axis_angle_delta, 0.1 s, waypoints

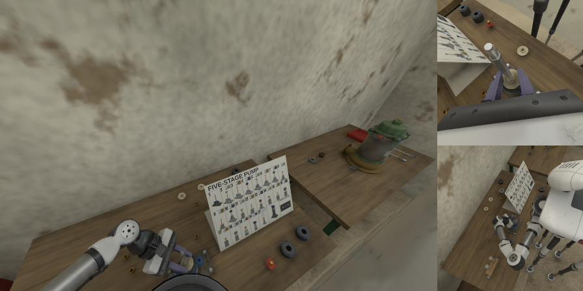R 427 -5 129, -41 -58 -71, -82 58 0, 32. Base. Camera 247 -38 733, 71 -35 -61, -44 -90 0

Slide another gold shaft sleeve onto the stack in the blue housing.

position: 0.4 0.9 1.0; rotation: 0.71 0.06 0.70 0.2
base: 0.0 0.0 0.0
